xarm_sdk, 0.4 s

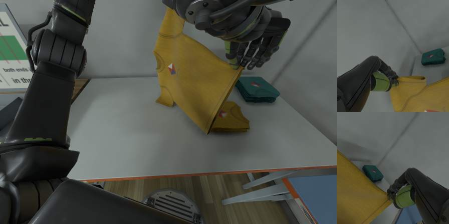R 415 -72 342, 33 -27 -90, 69 -58 43, 0, tips 15 36 123, 21 47 125, 6 46 125, -12 47 122, -27 49 110. L 614 147 436, 33 -27 -90, -70 57 -43, 0, tips 15 -39 126, 22 -52 126, 6 -49 127, -12 -47 122, -27 -49 110. Base. Camera 98 23 461, 65 18 -73, 27 -96 0
right.set_servo_cartesian([415.0, -72.0, 342.2, 154.5, 0.0, 50.3])
right.set_gripper_position(0)
right.move_thumb(15.4, 36.2, 123.1)
right.move_index(20.9, 47.4, 124.7)
right.move_middle(5.6, 46.3, 125.0)
right.move_ring(-12.5, 47.2, 122.0)
right.move_little(-27.2, 49.2, 109.6)
left.set_servo_cartesian([614.0, 146.7, 436.3, -154.7, -0.2, -129.3])
left.set_gripper_position(0)
left.move_thumb(15.3, -39.4, 125.6)
left.move_index(21.7, -52.3, 126.2)
left.move_middle(6.3, -49.3, 126.5)
left.move_ring(-12.5, -47.1, 121.9)
left.move_little(-27.2, -49.3, 109.6)
base.move(0.0, 0.0, 0.0)

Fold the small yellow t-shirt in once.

right.set_servo_cartesian([442.8, -90.0, 392.8, 150.1, 0.2, 55.5])
right.move_thumb(19.5, 65.7, 109.2)
right.move_index(18.8, 29.1, 115.6)
right.move_middle(5.0, 38.3, 120.0)
right.move_ring(-12.5, 48.0, 122.0)
right.move_little(-27.5, 49.6, 109.6)
left.set_servo_cartesian([616.3, 151.0, 485.0, -150.1, -0.5, -124.2])
left.move_thumb(20.0, -77.9, 106.0)
left.move_index(18.8, -31.4, 116.6)
left.move_middle(4.9, -38.1, 120.0)
left.move_ring(-12.4, -47.9, 121.9)
left.move_little(-27.1, -49.7, 109.5)
base.move(-0.1, -0.1, 0.0)
